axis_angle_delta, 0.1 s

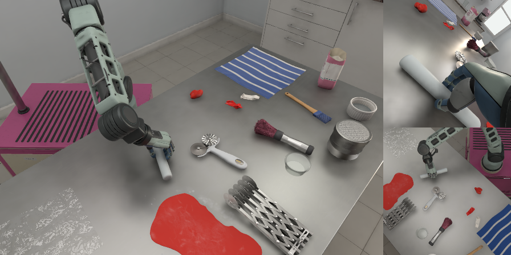R 520 -541 20, -1 0 -100, 91 42 -1, 25, tips 13 16 105, 18 54 105, 3 53 106, -11 52 103, -23 49 92. Camera 626 -1106 697, -1 71 -71, 100 1 0

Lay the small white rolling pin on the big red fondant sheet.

position: 0.0 0.0 0.6; gripper: 0.9; thumb: 0.2 2.5 -0.8; index: -0.1 -1.2 -0.4; middle: 0.0 -0.7 -0.3; ring: 0.0 -0.6 -0.2; little: 0.0 0.0 0.0
